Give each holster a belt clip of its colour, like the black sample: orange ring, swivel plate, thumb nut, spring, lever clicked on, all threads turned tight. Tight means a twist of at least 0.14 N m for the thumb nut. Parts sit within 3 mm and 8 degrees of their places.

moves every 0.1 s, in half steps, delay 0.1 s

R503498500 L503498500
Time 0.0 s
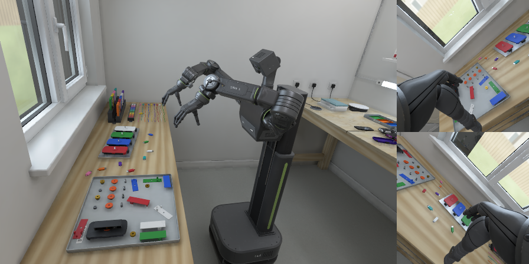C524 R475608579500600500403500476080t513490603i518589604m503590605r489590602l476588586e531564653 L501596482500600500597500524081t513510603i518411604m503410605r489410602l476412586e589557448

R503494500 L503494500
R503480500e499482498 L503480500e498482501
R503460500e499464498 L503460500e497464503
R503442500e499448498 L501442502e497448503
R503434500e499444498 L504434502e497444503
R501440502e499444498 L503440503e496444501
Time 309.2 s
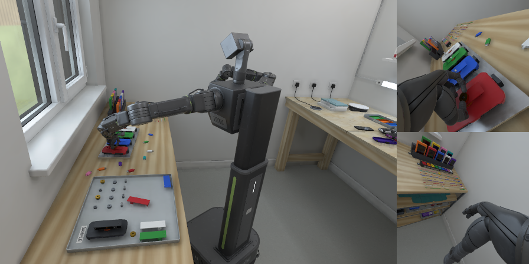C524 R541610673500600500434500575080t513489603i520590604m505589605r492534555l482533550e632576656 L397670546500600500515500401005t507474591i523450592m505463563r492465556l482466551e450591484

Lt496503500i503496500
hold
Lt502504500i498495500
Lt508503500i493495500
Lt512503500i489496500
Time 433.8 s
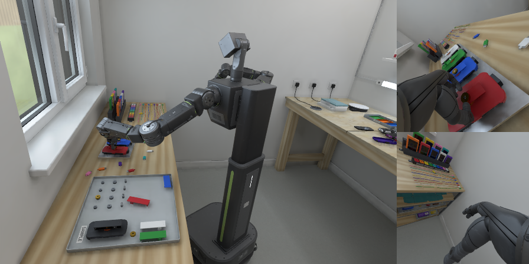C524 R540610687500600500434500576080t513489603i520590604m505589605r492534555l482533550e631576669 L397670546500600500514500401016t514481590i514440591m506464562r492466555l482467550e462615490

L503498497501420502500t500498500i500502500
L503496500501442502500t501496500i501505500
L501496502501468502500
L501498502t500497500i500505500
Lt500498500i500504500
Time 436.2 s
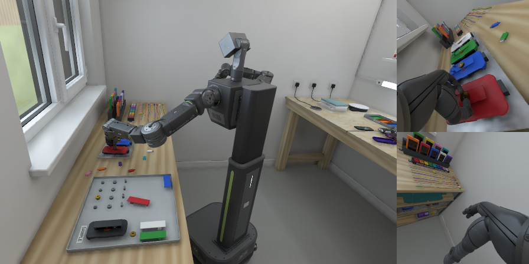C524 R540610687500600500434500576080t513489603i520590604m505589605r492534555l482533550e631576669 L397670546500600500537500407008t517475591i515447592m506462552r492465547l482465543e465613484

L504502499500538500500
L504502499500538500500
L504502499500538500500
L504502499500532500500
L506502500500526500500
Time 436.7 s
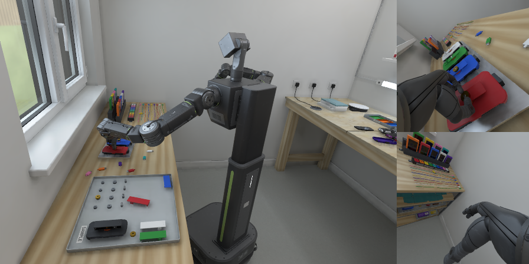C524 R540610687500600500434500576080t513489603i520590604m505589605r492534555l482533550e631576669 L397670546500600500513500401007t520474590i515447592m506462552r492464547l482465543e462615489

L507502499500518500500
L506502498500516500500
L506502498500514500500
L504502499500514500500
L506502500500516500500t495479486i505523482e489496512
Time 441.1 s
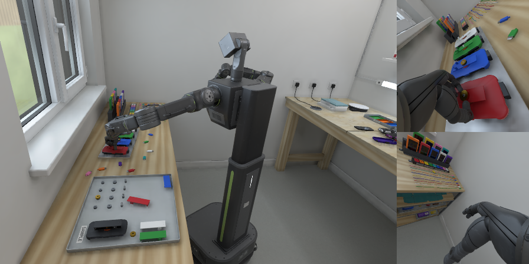C524 R540610687500600500434500576080t513489603i520590604m505589605r492534555l482533550e631576669 L397670546500600499551499414011t514477591i514444592m506463562r492466555l482467550e458593483

Lt500501500i501506500
Lt500497498i501505497l500500499
Lt502487494i503513491m500500498r500500498l500500498
Lt503478488i505519485m500500497
Lt502478487i503521484r500500498l500500498
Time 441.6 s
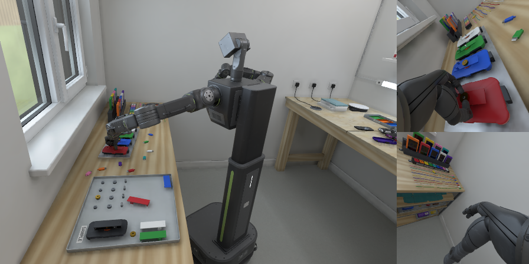C524 R540610687500600500435500576080t513489603i520590604m505589605r492534555l482533550e631576669 L397670546500600500554500416008t515476590i516448592m506463562r492466555l482467549e458592483

Lt503476486i503523484m500500497r500500498l501500498
Lr500500498
Lt504476485i505523483m500500497r499500498l500500498
Lr499500498l500500498
hold
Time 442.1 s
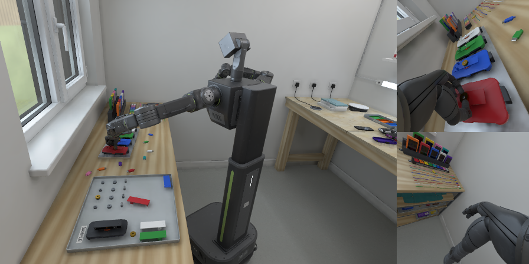C524 R541610687500600500435500576080t513489603i520590604m505589605r492534555l482533550e631576669 L397670547500600500554500416007t514475591i515448592m506463556r492466551l482467546e458592483

L502500496500502500500m500500498r500499498l500499498
L502500496500512500500
L500500494500524500500
L502500496500532500500m500499498r500499498l500499499
L502500496500536500500
L503502497500536500500
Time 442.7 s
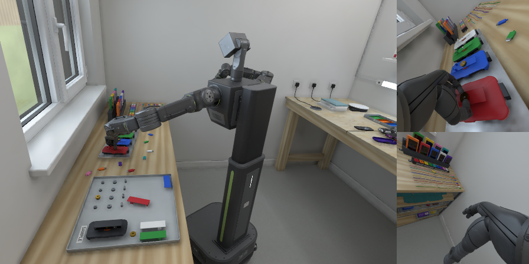C524 R541610687500600500434500576080t513489603i520590604m505589605r492534555l482533550e631576669 L397670546500600500545500411008t515475591i515448593m506463554r492465548l482466544e459596483

L503502497500538500500
L504502499500536500500
L504502499500538500500
L504502499500538500500
L504502499500536500500
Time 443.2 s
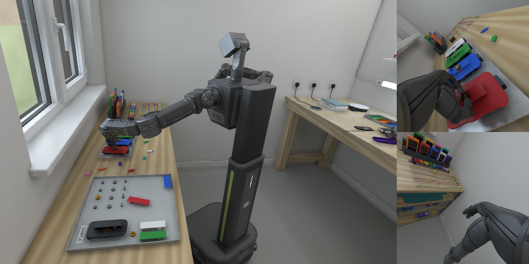C524 R540610687500600500434500576080t513489603i520590604m505589605r492534555l482533550e631576669 L397670546500600500522500402008t519475591i515448593m506462553r492464547l482465543e460604486

L507500499500530500500
L507502499500522500500
L507500499500516500500
L506502498500514500500
L506502498500514500500t495477484i506524481
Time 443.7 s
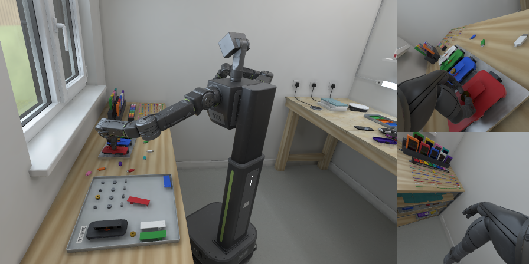C524 R540610687500600500434500576080t513489603i520590604m505589605r492534555l482533550e631576669 L397670546500600500504500400007t521475591i515448593m506462553r492464547l482465543e458608490

L506502498500516500500
L506500498500522500500
L506500498500528500500
L506500498500534500500
L507500499500536500500e479506534
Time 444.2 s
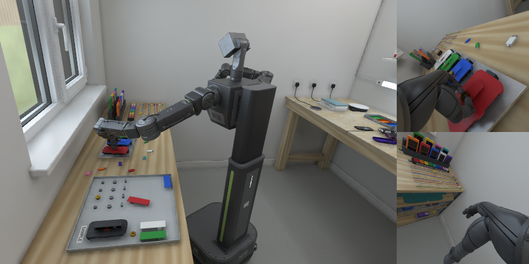C524 R540610687500600500435500576080t513489603i520590604m505589605r492534555l482533550e632576669 L397670546500600500492500400007t521474591i515448593m506462553r492464547l482465543e457610492

L504502499500538500500t494478485
L504500499500538500500e477494535
L504500499500538500500
L503500497500534500500e479488534
L502498499500490500500e506504495
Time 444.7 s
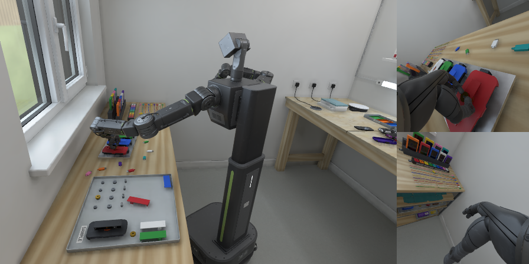C524 R541610687500600500435500576080t513489603i520590604m505589605r492534555l482533550e632576669 L397670547500600500467500405006t521474591i515448593m506462553r492464547l482465543e454610499

Lt493478485i506524480e513508484
hold
hold
hold
Lt497487493i503516490
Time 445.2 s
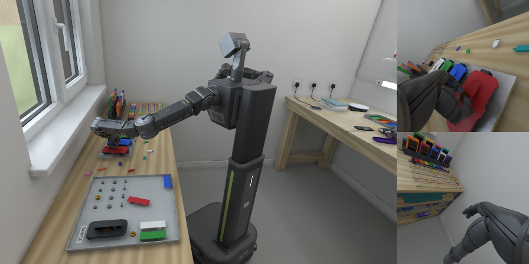C524 R541610687500600500434500576080t513489603i520590604m505589605r492534555l482533550e631576669 L397670547500600500472500404007t519474591i515448593m506462553r492464547l482465543e455611498

Lt499499499i500502499
Lt500501500i499499500
Lt500502500i499498500
Lt500503500i499497500
Lt500503500i500497500
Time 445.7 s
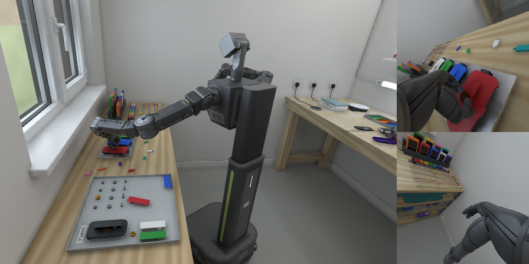C524 R540610687500600500434500576080t513489603i520590604m505589605r492534555l482533550e631576669 L397670547500600500472500404008t519475591i514446593m506462553r492464547l482465543e455611498

Lt498507500i499493499m500501503r500501502l500501502
Lt497505500i500495499m500501506r500501505l500501503
Lt497503499m500502506
Lt497500500m499500505l501502503
Lm499500504r500500502l501501503
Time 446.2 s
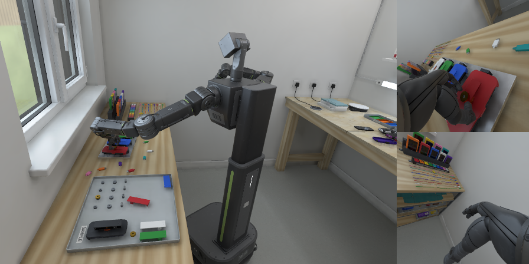C524 R540610687500600500434500576080t513489603i520590604m505589605r492534555l482533550e631576669 L397670547500600500472500404018t516482591i514440592m506463558r492466551l482466546e455611498

Li500501500l501501502
Lr500500502
Ll500500501
hold
Lr500500501
L502498499500498500500l500500501
L503500497500480500500r500501501e505484478
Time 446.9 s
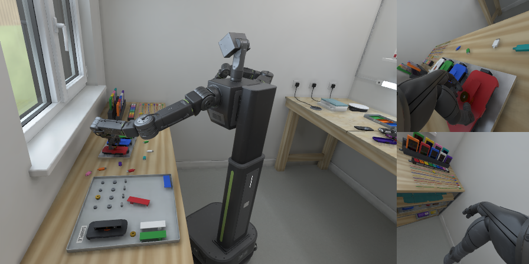C524 R540610687500600500434500576080t513489603i520590604m505589605r492534555l482533550e631576669 L397670547500600500472500404017t514481591i514441592m505463562r492466555l482468549e455611498

L503500497500456500500
L506500498500438500500
L504498499500428500500
L504498499501426502500
L503498500501426502500
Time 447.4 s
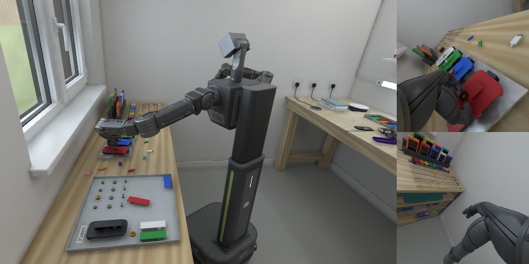C524 R540610687500600500434500576080t513489603i520590604m505589605r492534555l482533550e631576669 L397670546500600499506499400017t514481591i514441592m505463562r492467556l482468550e457605490

L504498502501426502500e495404478
L503498500503428500500t500497500i500503500
L503498500503446500500t500495500i500505500
Li500505500
Li501505500
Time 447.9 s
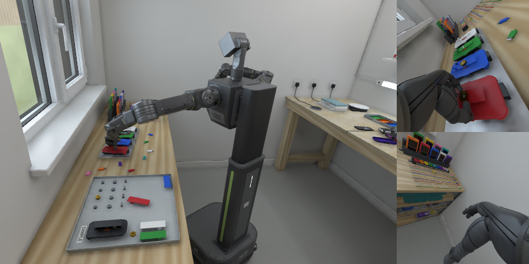C524 R540610687500600500435500576080t513489603i520590604m505589605r492534555l482533550e631575669 L397670546500600500551500414012t514478591i514444592m505464562r492467556l482468550e456588485

Lt500498500i501505500
hold
Lt500499498i500504498
Lt501489494i502512493m500500498r500500498l500499498
Lt502480489i504519487m501500497l501500498
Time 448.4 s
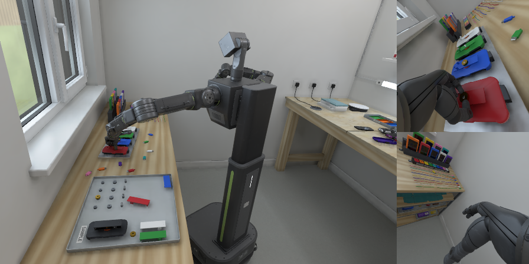C524 R540610687500600500434500576080t513489603i520590604m505589605r492534555l482533550e631575669 L397670546500600500553500415008t514476590i515448592m505464562r492467555l482468550e456587485

Lt503477487i505521485r500500497l501500498
Li505523484m500500497l501500498
Lt503476486r500500498
Lm500500497r500500498l500500498
Lt503476485i505523483r500500498l500500498
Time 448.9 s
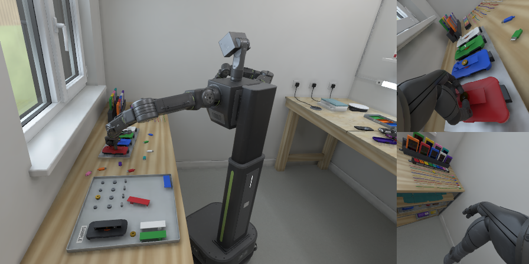C524 R540610687500600500434500576080t513489603i520590604m505589605r492534555l482533550e631575669 L397670546500600500553500415007t515475591i515448592m505464557r492467552l483467547e456587485

hold
Li505523482m500500498r500500498l500499498
hold
L503498497500504500500
L503498497500514500500m500499498r500499499l500499499
L503498500500524500500
L503498500500532500500
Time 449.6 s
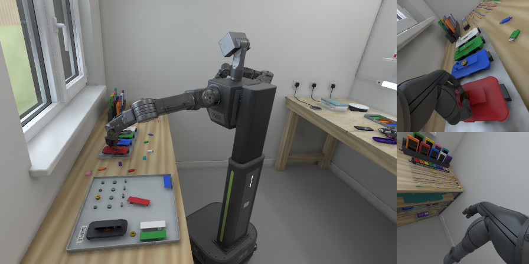C524 R540610687500600500434500576080t513489603i520590604m505589605r492534555l482533550e631575669 L397670546500600500550500413007t515475591i515448592m505463553r492466549l482466543e456587485

L503498500501536502500
L504500499501536502500r499499499
L504500499501536502500
L504500499500536500500
L506500498500534500500
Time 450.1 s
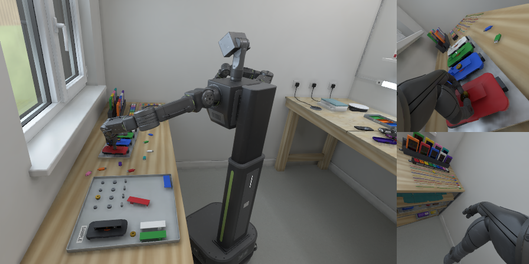C524 R540610687500600500435500576080t513489603i520590604m505589605r492534555l482533550e632575669 L397670547500600500528500404007t518475591i515448593m505463553r491465548l482465543e457596485

L504498499500494500500
hold
hold
hold
Lt498477484i506524481r500499499
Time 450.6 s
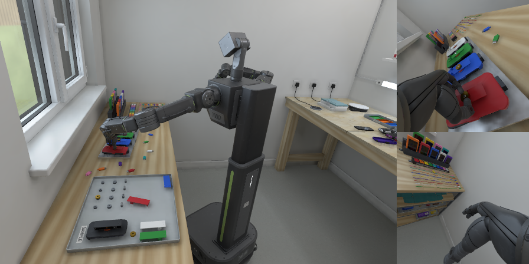C524 R540610687500600500435500576080t513489603i520590604m505589605r492534555l482533550e632575669 L397670546500600500528500404007t518475591i515448593m505463553r491465548l482465543e458597485

L502498499
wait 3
Lt499482489i505519486
Lt499493497i502508496
Lt500501500i500499500
hold
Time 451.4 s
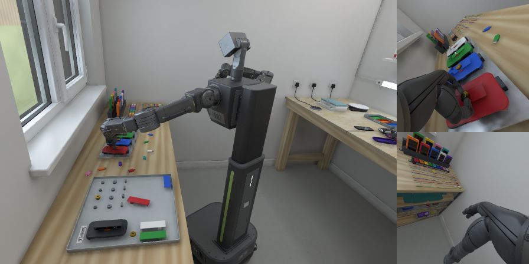C524 R540610687500600500434500576080t513489603i520590604m505589605r492534555l482533550e632575669 L397670547500600500528500404007t518475591i515448593m505463553r491464547l482465543e458597486

Lt500502500i500498500
L504498499t500503500i500498500
Lt499506499i499494499m500500501r500501501l500500501
Lt497505500i499493499m500501505r500502503l501502502
Lt496502500i499496499m500500505r500501505l500501504
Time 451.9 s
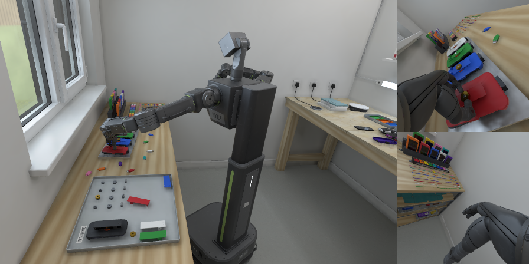C524 R540610687500600500434500576080t513489603i520590604m505589605r492534555l482533550e631575669 L397670546500600500528500404013t518479591i514444593m505463553r491465547l482465543e458597485

Lt497500500m500500505l500501503
Lm500500505r500500502
Lr500500502l500500501
Lm500500503l500500501
Lr500500502l501500501
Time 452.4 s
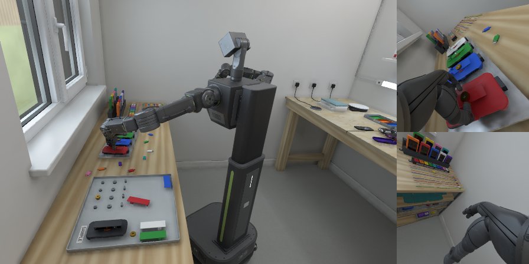C524 R540610687500600500434500576080t513489603i520590604m505589605r492534555l482533550e631575669 L397670546500600500528500404017t515481591i514440592m505463561r492466552l482467547e458597485

Lr500500502l501500501
Ll500500501
Ll500500501
L502492499r500500501l500500501
L502480499
L503464497t499501500i500499500l501500501
L503446497e483416501
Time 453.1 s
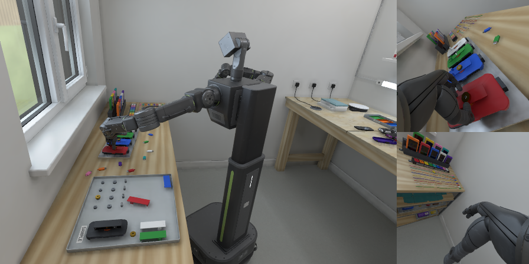C524 R540610687500600500434500576080t513489603i520590604m505589605r492534555l482533550e631575669 L397669546500600500528500404017t514481591i514440592m505463562r492466555l482467549e458596485

L504448499e481404511
L503464500e485426513
Le492464509
hold
L503496497
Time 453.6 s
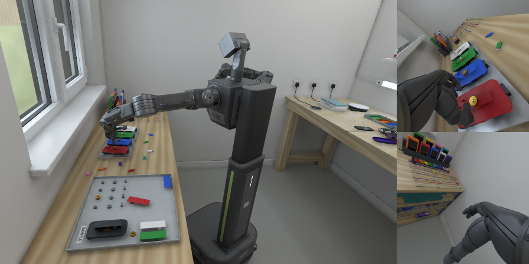C524 R540610687500600500434500576080t513489603i520590604m505589605r492534555l482533550e631576669 L397661547500600500528500404018t514482591i514439592m505463562r492466556l482467550e455582487

hold
hold
hold
hold
B500499505
B500498513
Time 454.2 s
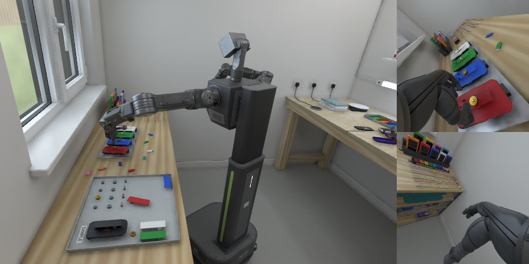C524 R540610687500600500434500576080t513489603i520590604m505589605r492534555l482533550e631576669 L397661546500600500528500404018t514482591i514439592m505463562r492466556l482467550e454581487

B500497523
B500496533
B500495542
B500494550
B499492558
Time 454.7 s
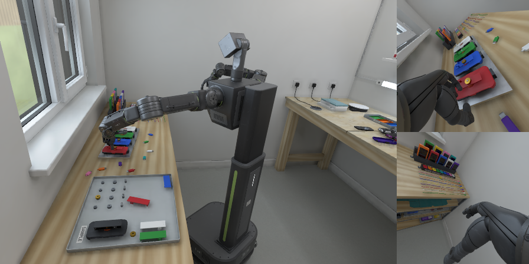C524 R527610684500600500427500568080t513489603i520590604m505589605r492534555l482533550e622576675 L400661529500600500538500408018t514482591i514439592m505463562r492466556l482467550e462581478

B499491565
B500491571
B500490576
B500490580
B500489583
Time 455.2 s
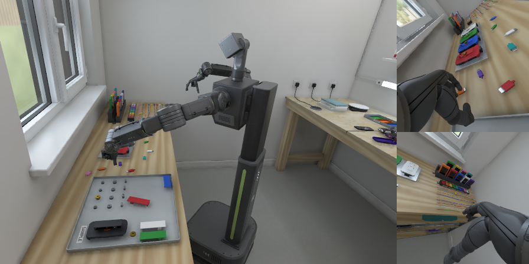C524 R499610673500600500412500547080t513489603i520590604m505589605r492534555l482533550e594576687 L415661491500600500560500420018t514482591i514439592m505463562r492466556l482467550e486581458

B500489584
B500489585
B500489584
B500489582
B500490579
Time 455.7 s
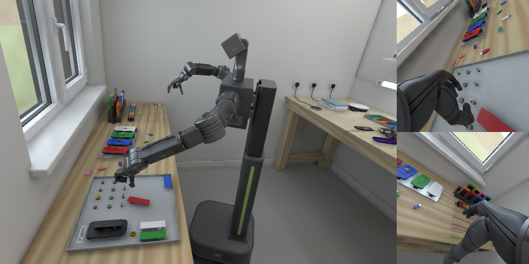C524 R470610650500600501402500519080t513489603i520590604m505589605r492534555l482533550e557576693 L444661451500600500581500442018t514482591i514439592m505463562r492466556l482467550e523581441

B500491575
B500491570
B499491564
B500492557
B500494549
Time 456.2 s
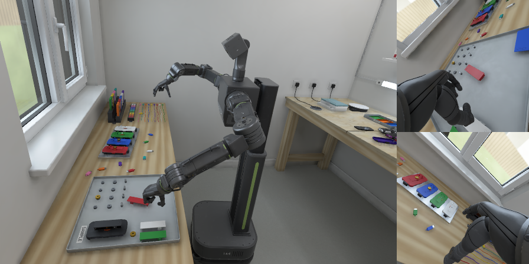C524 R452610625500600501400500493080t513489603i520590604m505589605r492534555l482533550e524576688 L478661426500600500593500464018t514482591i514439592m505463562r492466556l482467550e557581437

B500495540
B499496531
B500497521
B500499511
hold
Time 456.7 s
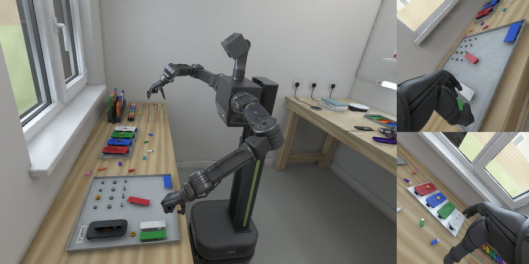C524 R446610612500600501402500481080t513489603i520590604m505589605r492534555l482533550e508576682 L495661418500600500597500476018t514482591i514439592m505463562r492466556l482467550e575581438

hold
hold
hold
L503492503
L503486503
L503478503
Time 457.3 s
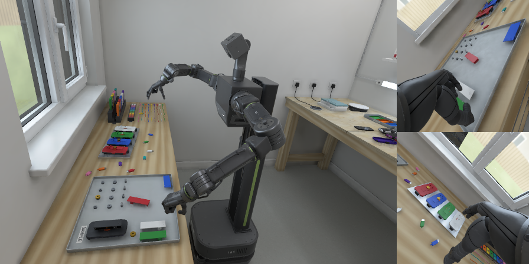C524 R446610612500600501402500481080t513489603i520590604m505589605r492534555l482533550e507576682 L495661418500600500597500476018t514482591i514439592m505463562r492466556l482467550e576581438

L503474500
L503480500
hold
hold
hold
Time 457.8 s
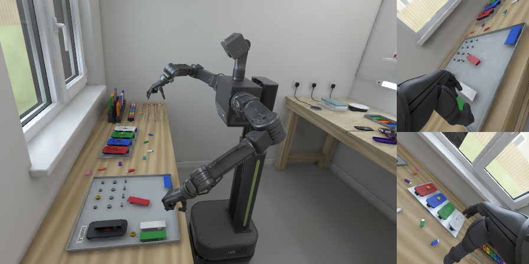C524 R446610612500600501402500481080t513489603i520590604m505589605r492534555l482533550e507576682 L495658418500600500597500476018t514482591i514439592m505463562r492466556l482467550e575576438

hold
L503498500
L503500495494502500500
L504502486487504500500
L505504475479506503500
L504504465470510502500e503504500
L505504454463512503500e508512501
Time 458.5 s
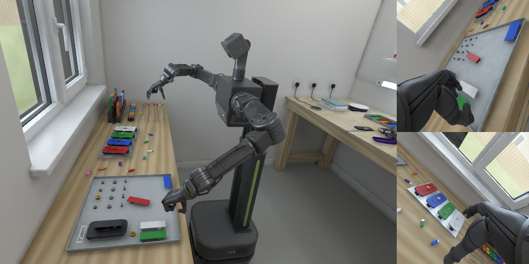C524 R446610612500600501402500481080t513489603i520590604m505589605r492534555l482533550e507576682 L495658415499600494597499474018t514482591i514439592m505463562r492466556l482467550e575577438

L503504445456516504500e504516499
L501502436447518506500e508518501
L497498429439522505500e508518501
L490490424431526506500e507522499
L486480422424532507500e506524498
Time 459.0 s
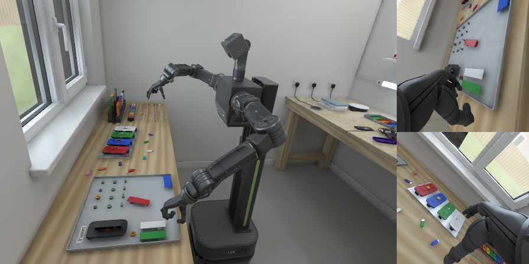C524 R446610612500600501402500481080t513489603i520590604m505589605r492534555l482533550e507576682 L495659403494593464593492465018t514482591i514439592m505463562r492466556l482467550e576580438

L478472424420536508500
L469462429416542509500
L459454440410546509500
L450446453406552510500
L440440473403558509500
